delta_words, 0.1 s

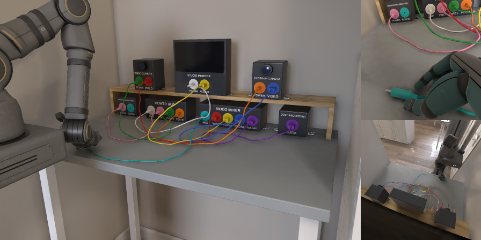R -329 348 935, -60 61 51, 67 4 74, 10, tips 13 23 105, 13 55 105, 5 37 62. Base. Camera 363, -1 28 96, 100 3 0

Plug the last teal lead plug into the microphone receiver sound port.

R left 3 down 5 away 3 tipaway 0 open 1t500500500i500501500m500500499 B500500500
